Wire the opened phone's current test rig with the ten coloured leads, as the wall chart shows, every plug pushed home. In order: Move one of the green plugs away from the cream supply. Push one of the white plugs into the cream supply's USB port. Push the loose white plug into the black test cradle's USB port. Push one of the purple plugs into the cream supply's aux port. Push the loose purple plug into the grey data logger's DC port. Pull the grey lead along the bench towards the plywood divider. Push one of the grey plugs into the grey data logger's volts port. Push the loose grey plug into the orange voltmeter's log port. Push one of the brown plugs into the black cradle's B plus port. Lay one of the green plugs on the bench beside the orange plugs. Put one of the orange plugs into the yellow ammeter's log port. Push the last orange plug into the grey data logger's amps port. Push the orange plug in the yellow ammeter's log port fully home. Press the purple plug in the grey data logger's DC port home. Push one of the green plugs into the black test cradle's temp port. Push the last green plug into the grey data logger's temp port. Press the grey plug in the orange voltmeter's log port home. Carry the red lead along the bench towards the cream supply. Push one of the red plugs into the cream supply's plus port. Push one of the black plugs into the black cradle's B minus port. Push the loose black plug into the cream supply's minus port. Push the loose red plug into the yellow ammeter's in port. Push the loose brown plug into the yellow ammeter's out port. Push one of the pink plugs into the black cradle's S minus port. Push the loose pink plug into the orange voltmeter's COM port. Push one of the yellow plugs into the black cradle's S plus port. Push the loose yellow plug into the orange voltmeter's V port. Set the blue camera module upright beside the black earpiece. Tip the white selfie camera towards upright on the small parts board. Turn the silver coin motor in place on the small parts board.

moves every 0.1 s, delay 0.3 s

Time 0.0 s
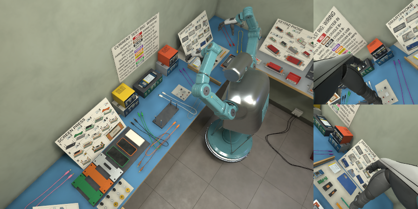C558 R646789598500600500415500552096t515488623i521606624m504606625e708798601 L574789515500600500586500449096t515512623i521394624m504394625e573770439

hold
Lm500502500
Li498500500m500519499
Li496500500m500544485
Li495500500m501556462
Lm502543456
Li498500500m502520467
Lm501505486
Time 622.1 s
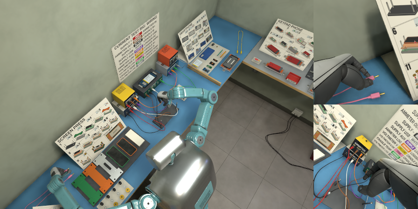C558 R513814446498600497428500569011t515529624i515565625m506544574e592803448 L350854342518594529585500448001t516466625i517445626m506455564e416814267

L500493499501499500500
L500485498502498500500
L500473496502497499500
L501464494503496498500e503486497
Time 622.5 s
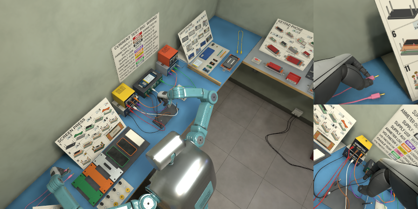C558 R513814446498600497428500569011t515529624i515565625m506544574e592803448 L350852342518594530586500449001t516466625i517445626m506455564e416813266

L501455493506494497500e505483495
L502449492508492496500
L502445492512491496500
L503444492515490495500
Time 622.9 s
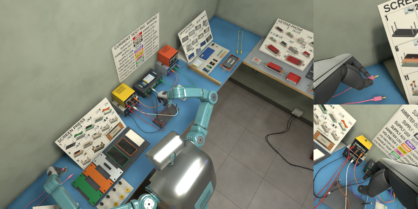C558 R513814446498600497428500569011t515529624i515565625m506544574e592803448 L351835339518591538590500455001t516466625i517445626m506455564e417808265

L503444491517489494500
L503443492518488494500
L504443493520488495500
L505443493521489495500
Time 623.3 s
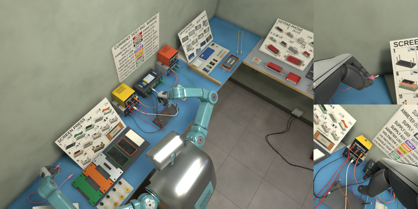C558 R513814446498600497428500569011t515529624i515565625m506544574e592803448 L352814337518581556595502468001t516466625i517445626m506455564e420804261

L505444494521489496500i501510497m500499499e509491489
L505444495522489497500
L506445496523489498500
L506446497523489499500
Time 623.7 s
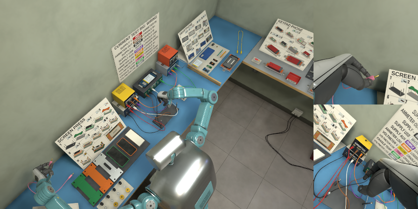C558 R513814446498600497428500569011t515529624i515565625m506544574e592803448 L353789335511559580599502485001t516466625i517445626m506455564e422801257

L506446498524489499500
L506447499524490500500e500501499
L506448500524491501500t502489497i502511496e498500503
L505450501523492502500t502487496i502513495
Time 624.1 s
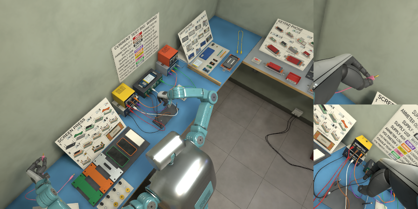C558 R513814446498600497428500569011t515529624i515565625m506544574e592803448 L355765334498529596600501502001t516466625i516445626m506454563e425799254

L506450502523493503500t502486495i503515494
L506451502523494504500t501484494i503516493
L505453502522494504500t501482494i503518493
L505455503521494503500t501480493i502519492e496493515
